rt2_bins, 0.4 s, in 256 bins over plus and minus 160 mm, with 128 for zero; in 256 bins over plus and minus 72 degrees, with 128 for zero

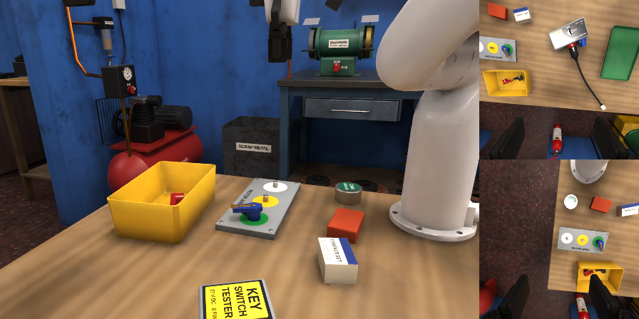R 327 -426 271, 0 0 -100, -2 100 0, 80. L 463 -17 339, 0 0 -100, 0 100 0, 89. Camera 227 232 290, 26 -91 -33, -96 -26 -3

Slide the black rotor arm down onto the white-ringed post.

0 139 137 120 133 127 174 190 128 128 128 128 128 128 0
